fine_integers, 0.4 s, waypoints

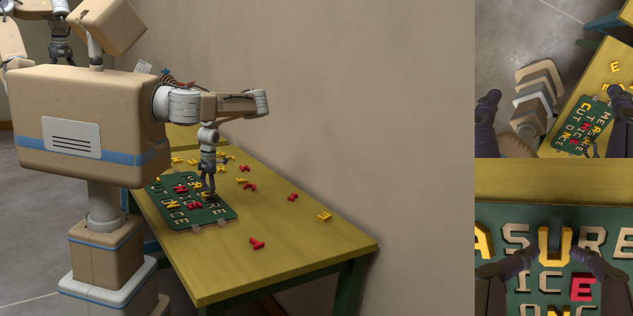R 327 -239 28, 1 0 -100, -71 -70 0, 34, tips 0 -25 146, 0 26 146. L 322 384 403, 0 0 -100, 95 -31 0, 126, tips 0 75 146, 0 -74 147. Base. Camera -952 -719 701, 90 26 -36, 29 -95 5
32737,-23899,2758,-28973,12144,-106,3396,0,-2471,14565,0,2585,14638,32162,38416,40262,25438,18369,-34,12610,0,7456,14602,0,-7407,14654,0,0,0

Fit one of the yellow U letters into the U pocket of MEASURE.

32828,-23945,2434,-28978,12141,-106,1911,0,-1118,14170,0,582,14038,32154,38417,40268,25442,18371,-25,12610,0,7457,14601,0,-7408,14653,-4,-28,1
